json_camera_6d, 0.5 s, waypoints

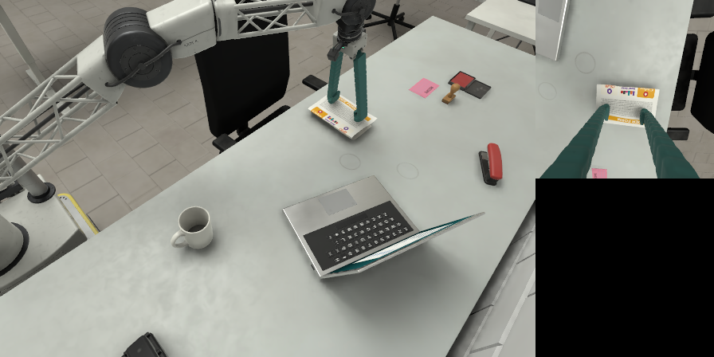R 284 -263 1117, 20 42 88, -65 -62 44, 99. Camera 1535, 4 -61 -79
{"arm": {"position": [0.284, -0.263, 1.117], "rotation": [-0.736, 0.660, -0.152, -0.648, -0.620, 0.443], "gripper": 0.099}}

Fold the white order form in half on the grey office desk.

{"arm": {"position": [0.279, -0.247, 1.135], "rotation": [-0.734, 0.663, -0.147, -0.648, -0.619, 0.443], "gripper": 0.099}}
